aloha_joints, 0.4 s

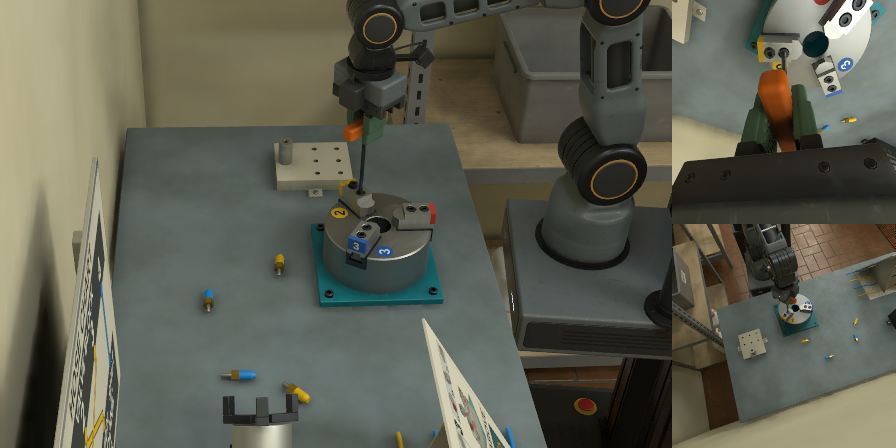R joints -12 3 100 0 77 143, 439 83 232, 0 0 -100, -76 65 0, 17. Torso joints 442. Base. Camera 469 1470 1162, 0 -78 -63, -100 -4 5
[-0.216, 0.047, 1.741, -0.001, 1.350, 2.495, 0.19, 0.442, 0.000, 0.000, 0.000]

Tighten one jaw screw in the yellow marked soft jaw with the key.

[-0.216, 0.045, 1.721, 0.000, 1.373, 2.453, 0.00, 0.442, 0.000, 0.000, 0.000]
